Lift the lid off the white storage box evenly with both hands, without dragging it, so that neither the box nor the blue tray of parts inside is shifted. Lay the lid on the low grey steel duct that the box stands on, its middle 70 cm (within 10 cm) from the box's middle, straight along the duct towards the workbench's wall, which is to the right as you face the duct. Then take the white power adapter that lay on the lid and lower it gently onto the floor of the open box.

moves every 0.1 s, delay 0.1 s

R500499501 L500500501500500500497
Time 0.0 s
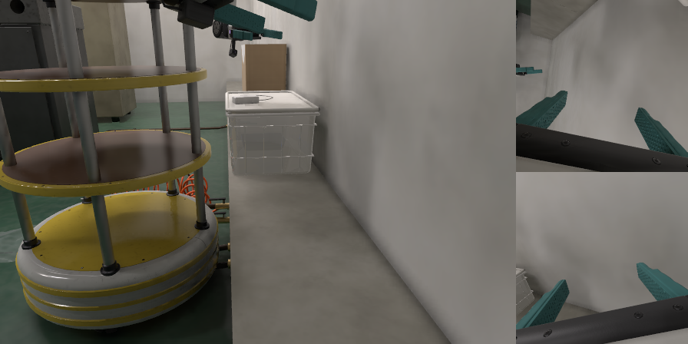C519 R509490386584526547551491414110e408398368 L509490560556512418583496556110e474395610

R501500505499499501500 L498502505502500501500
R502502512497499504494 L496506511505501502489
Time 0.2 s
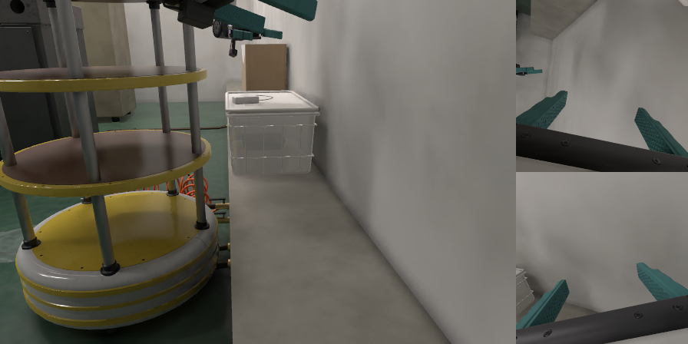C519 R509490387584527548551491415110e408397368 L508491561556514418583496556110e474394609

R505504524494497508500 L492511521510503504500
R507507537491495512487 L488516532516504506483
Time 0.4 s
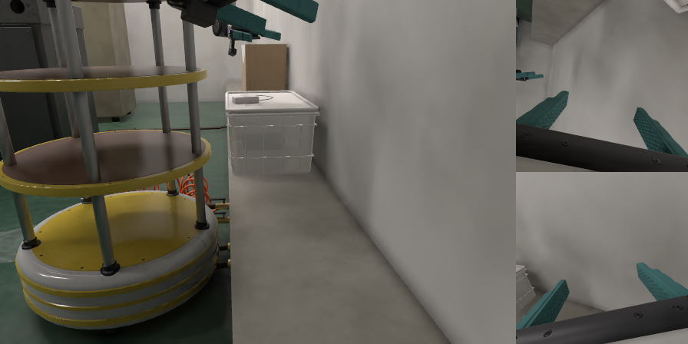C519 R510491392581533548554490416104e411393369 L507493565554521418584494554099e474392609

R510509549489494516500 L484520541521505508500
R511511557488494520494 L482523545523505509491
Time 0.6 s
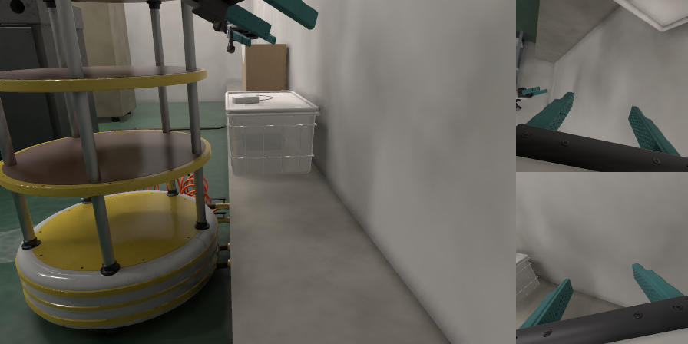C519 R512493402574546548558490419097e417386373 L503497573549537421586491550089e475387608

R511512562488494521500 L482524548524505509500
R510513563488494520493 L481524549525506510491
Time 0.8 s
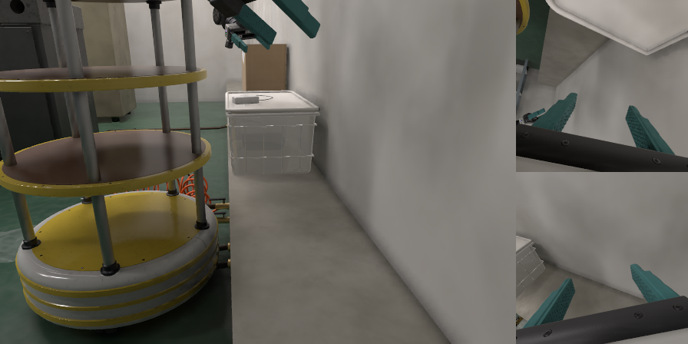C519 R515496415564561547563493423091e427379380 L500502584544553428589488545080e476383606

R509513562489495518500 L481522550525506510500
R509514562491496517493 L481522550525505510490
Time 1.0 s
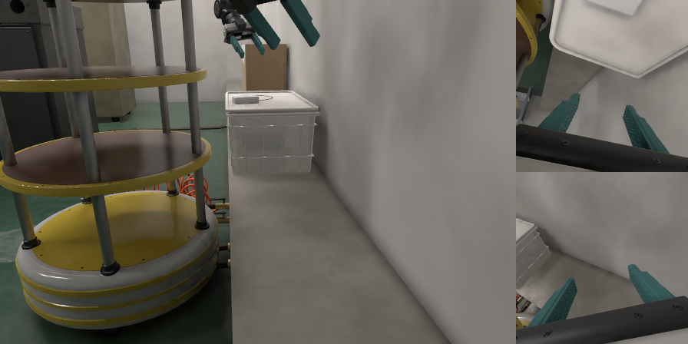C519 R517499429552573544567496426084e438374389 L496507595536569437592486538071e478380604

R509514562494497516500 L481522550525505510500
R508515563496499514493 L480522551525506510491
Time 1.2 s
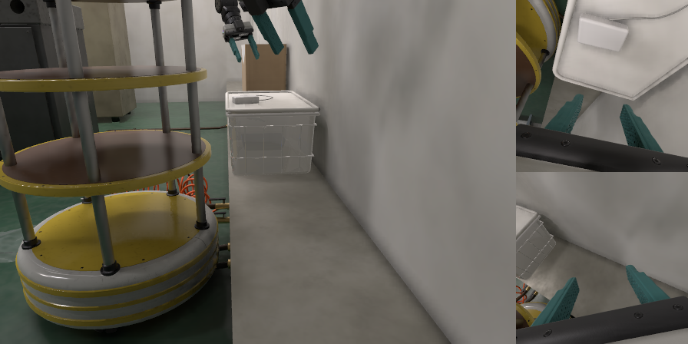C519 R519503442542581542569502428077e451370403 L492512606529582451594486532061e480378602

R507517563498501511500 L480521552525506510500
R506519562501504508493 L481520551525506510492
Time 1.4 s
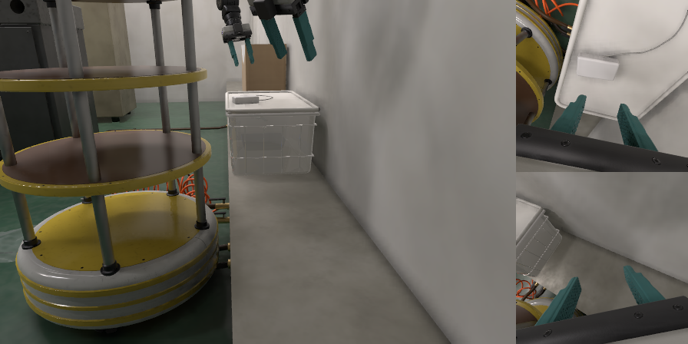C519 R521506456535585540568506427070e460371415 L487516617521592466596488525052e482377601

R505520560504506506500 L481520551524505509500
R504520557504506505500 L480520551522504508500
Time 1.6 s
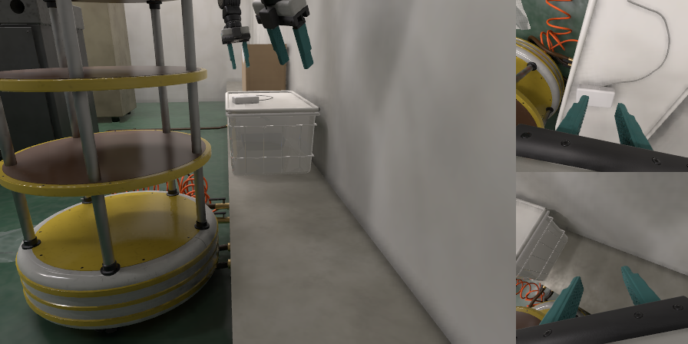C519 R523511469533585541564512424063e464376419 L484521629514597482598490519044e483378600

R504519557504507504493 L480520551519504508495
R506518558505509503500 L481520551517504507500
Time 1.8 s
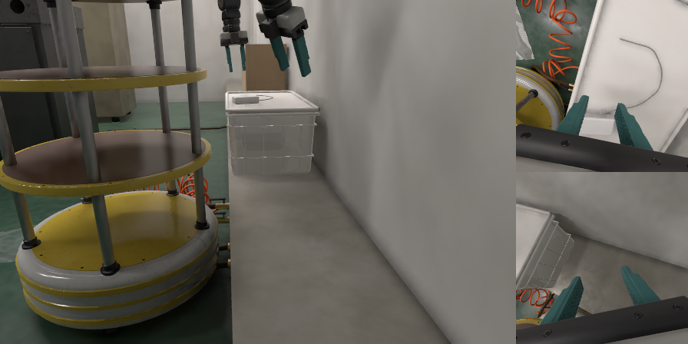C519 R523516482531585542560517422056e465389414 L479525640508600496599493515039e483381601

R510517558505512501493 L481520550515503505496
R508518561505513501500 L481520550513502505500
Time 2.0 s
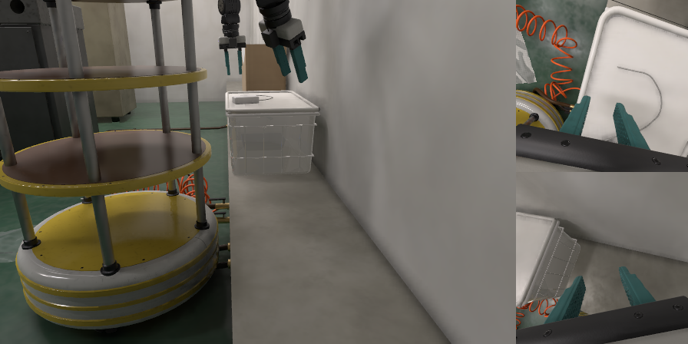C519 R525520495533584542553521418049e466405411 L475529651504600507599495511035e482385603

R508519560505514501494 L482519548511502504500
R508520561504514500500 L484518544510502503500
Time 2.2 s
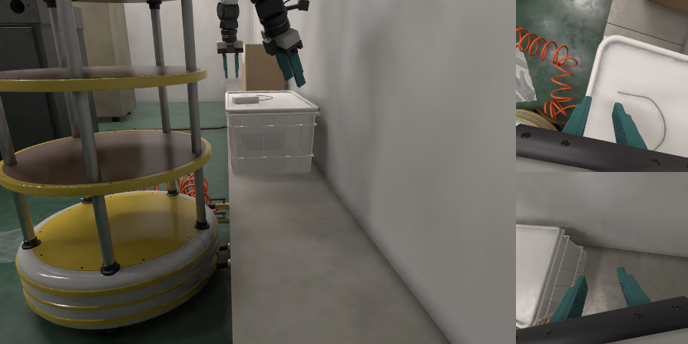C519 R527524508536583542544525413043e468419416 L472533662501599515600498510035e480391606

R507519560502514499496 L486516537508502503497
R507517555501514500500e512533549 L490512525505501502500
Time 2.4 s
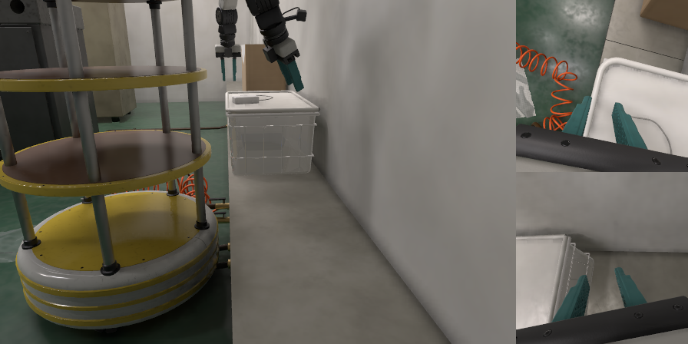C519 R529528521540583539534526410039e470430425 L469536670499598522600500508032e479397607

R507516551500513500496e516510559 L494507514
R507515550499511499500e517497566 L497503507502500500500
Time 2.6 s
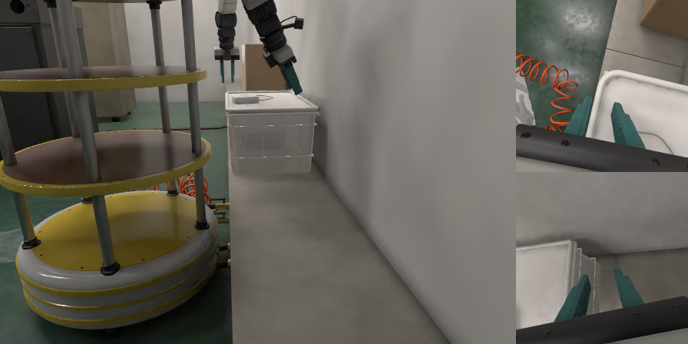C519 R531532533543583535525526407035e474433437 L467537674498597523600500508032e478400608

R506514548498511499500e513495569
R506512545497510500500e507493569
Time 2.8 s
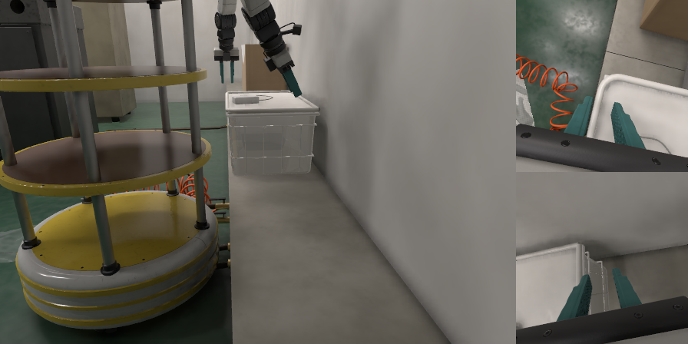C519 R532535543546584530517525405035e477432453 L467537674498597525600500508032e477400608

R505510539498509500497e501497560
R504506527498506500500
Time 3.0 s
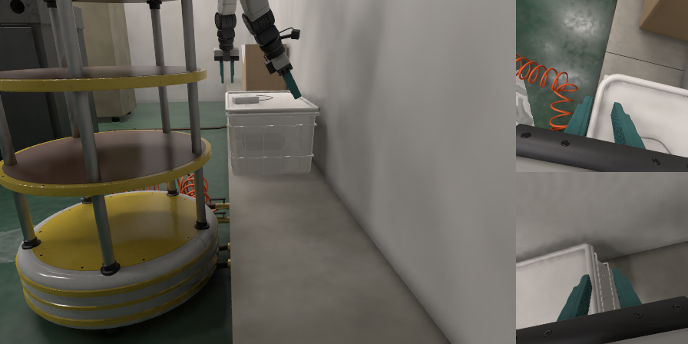C519 R534538552547584526510524403032e477431466 L467538674498597525600500508032e477400608

R502503515499503500500
hold
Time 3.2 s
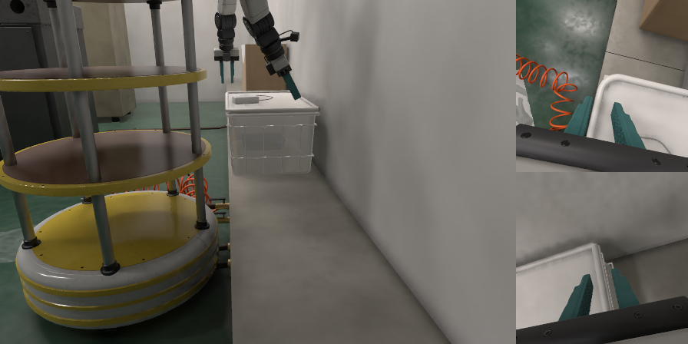C519 R535539556548585523507523403032e477432472 L467538674498597525600500508032e477400608

hold
R500500500
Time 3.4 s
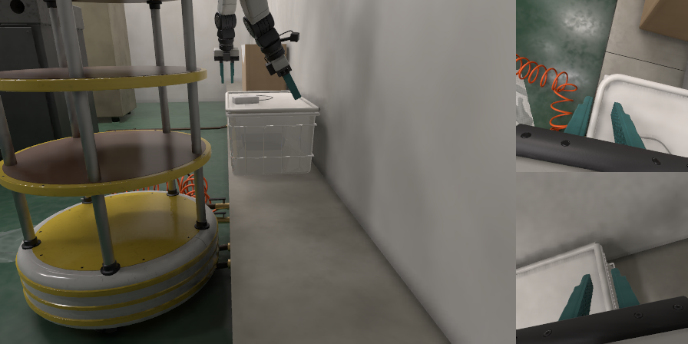C519 R534539556548585524507523403032e477432472 L467538674498597525600500508032e477400609

hold
R499501501 L500502501498500499500
R499503501e500499505 L499504503495500499500
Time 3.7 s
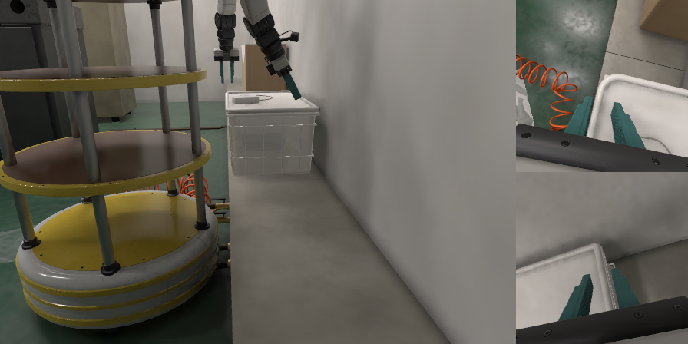C519 R535539556548584524508523403032e477432472 L467538674498597524600500508032e477400609

R499506502e499499509 L498508506492500499500
R500510503e498501512 L498512508487500499500
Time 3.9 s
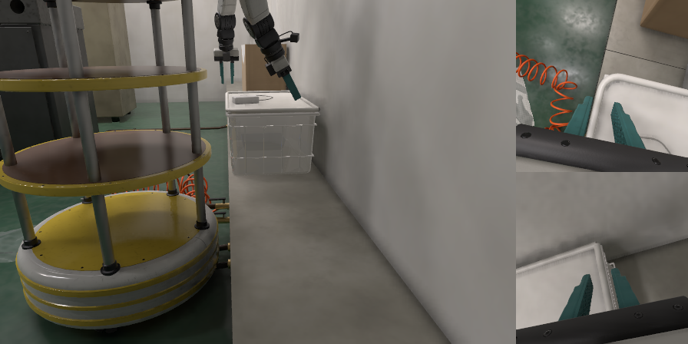C519 R534540556548584524508523403032e477431474 L467539675499598520600500508032e478405609

R500512505e497505513 L496515507485500499500
R502513505e496507514 L496516505489501499500
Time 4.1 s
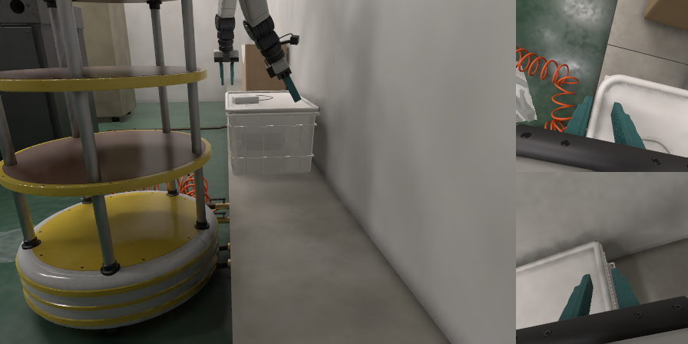C519 R535542557548585524508523403032e476432477 L467542677499600509600500508032e475415610

R504514505e495505517 L497516503494500499500
R506514504e495504519 L499517502497500499500
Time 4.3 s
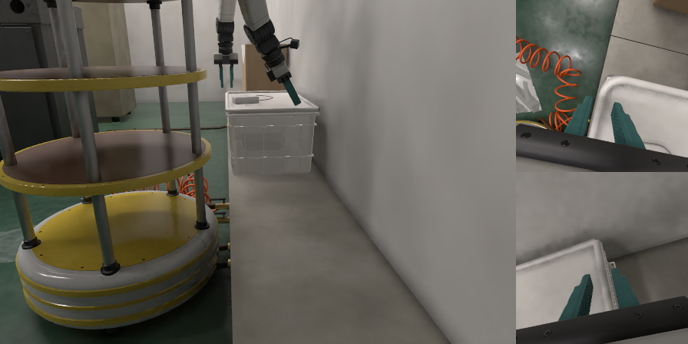C519 R535545558548585524508523403032e475434480 L466545678500600501600500507032e472422611

R507512504 L500516501
R506510503 L500513500
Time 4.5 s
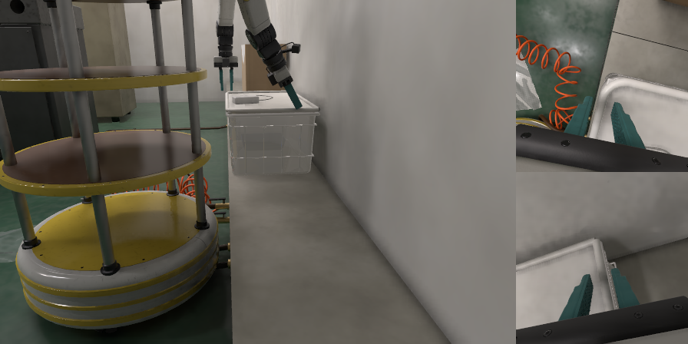C519 R537548559548585524508523403032e474435484 L466549678500600499600500507032e470427611

R504508501 L500509500
L499505500
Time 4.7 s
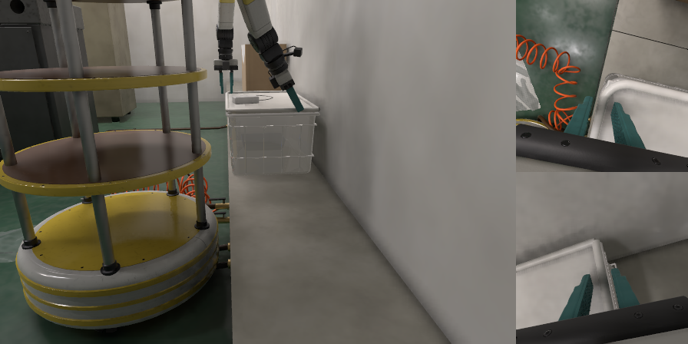C519 R538551560548585524508523403032e473437485 L466552678500600500600500507032e469428610

hold
R500500501
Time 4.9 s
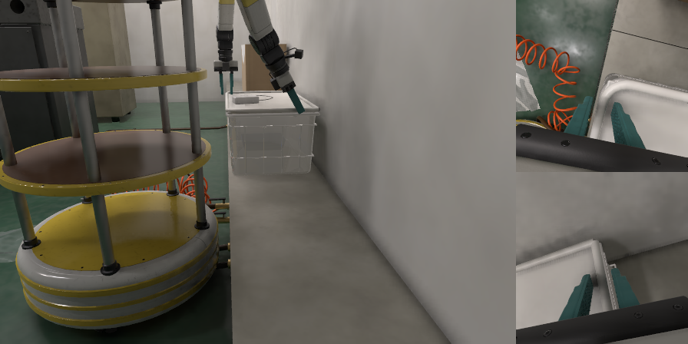C519 R538551560548584524508523403032e473437485 L466552678500600500600500507032e469428611

R500500501500501500468 L499503500500500500468
hold
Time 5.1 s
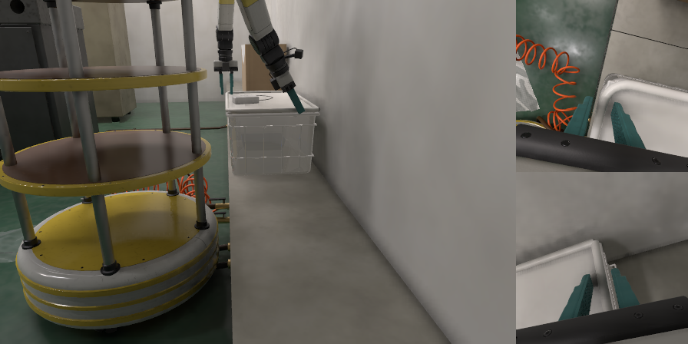C519 R539551560548584524507523403032e473437485 L466552678501600500600499507032e469428611

hold
hold
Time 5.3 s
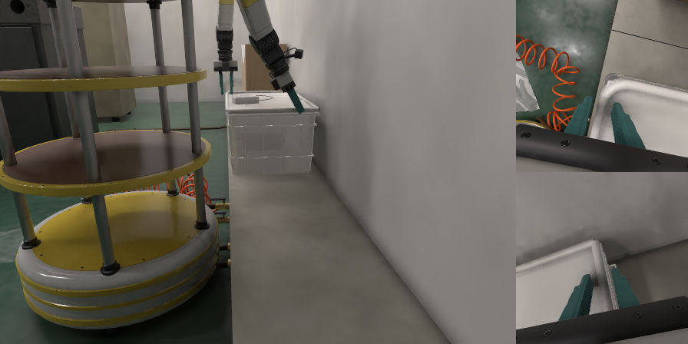C519 R539551560548584523507523403032e473437485 L466552678501600500600499507029e469428611

L499503500
L500503499
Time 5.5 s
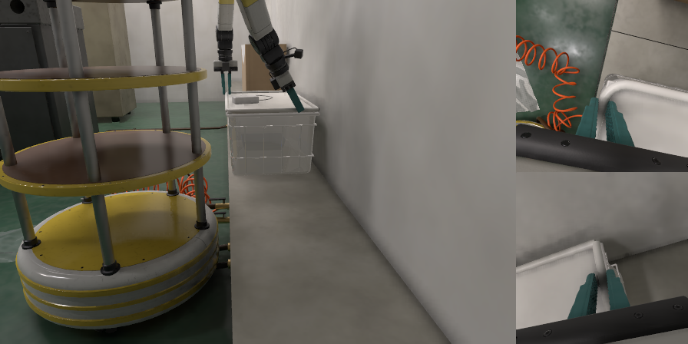C519 R539551560548584524507523403014e473437485 L466552678501600500600499507014e469428611

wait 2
R499499500 L500500499
R499495500 L500496499
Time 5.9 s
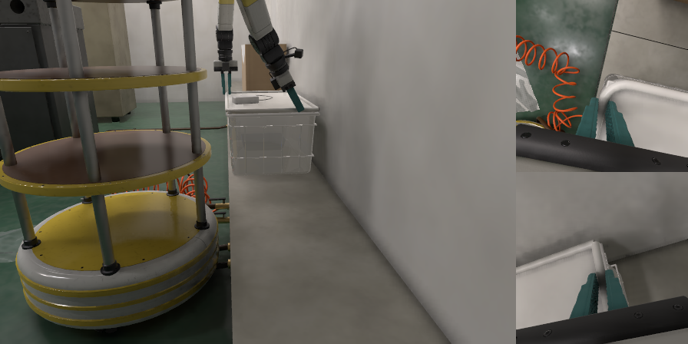C519 R539551560548584524507523403014e473437485 L466552678501600500600499507014e469428611

R500489500 L500490499
R500484501 L500484500
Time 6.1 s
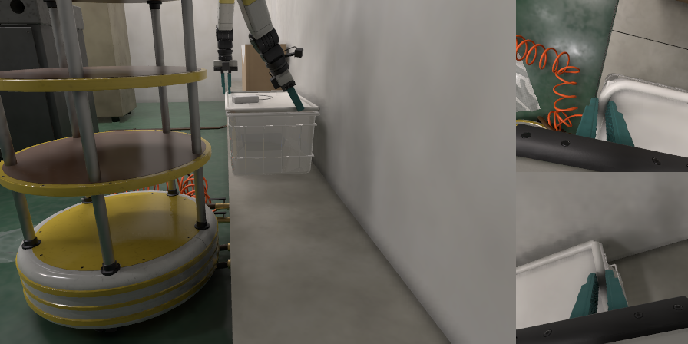C519 R539549560548585523507523403014e474435484 L466550678500600500600500507014e469426611

R500479500 L500479500500500500500
R499477500 L501476500
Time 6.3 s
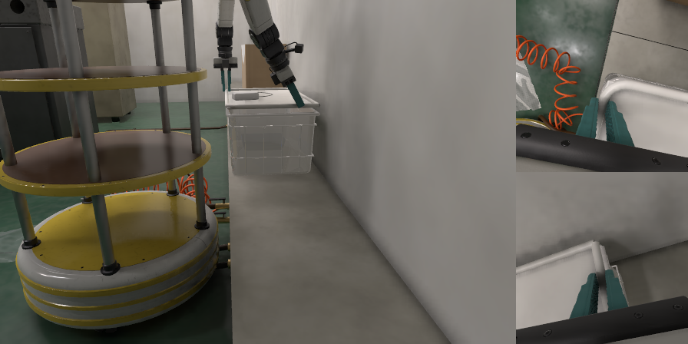C519 R539545560548585523507523403014e475432483 L466546678500600500600500507014e471422611

R500480500 L500481500
R499487501 L499488500
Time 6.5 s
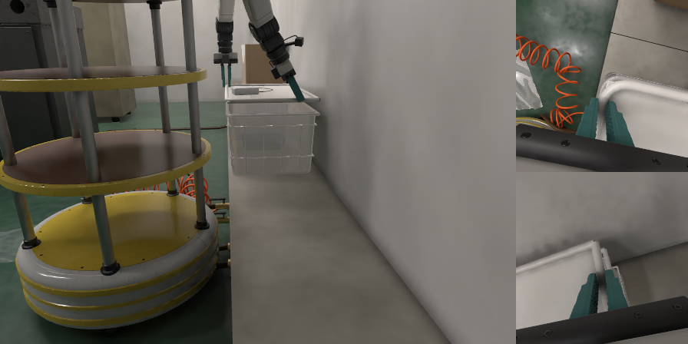C519 R539540560548585523506523403014e476428482 L466541678500600500600500507014e472417611

R499494501 L499494500
hold
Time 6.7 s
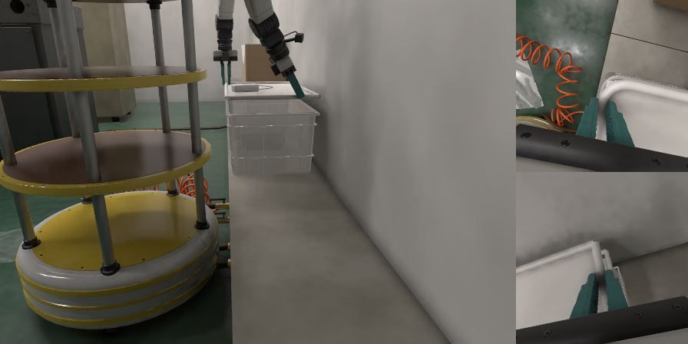C519 R539539560548585523506523403014e476427482 L466540678500600500600500507014e472416611

hold
hold
R499498494 L500499494
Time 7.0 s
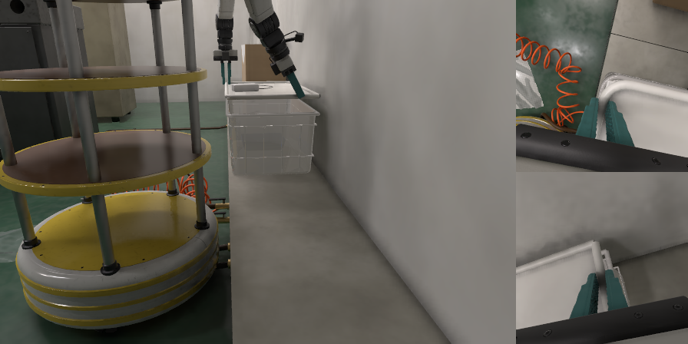C519 R539539560548585523506523403014e476427482 L466540678500600500600500507014e472416611

R499498486 L501498487
R500498474500500499500 L503498475e517481493
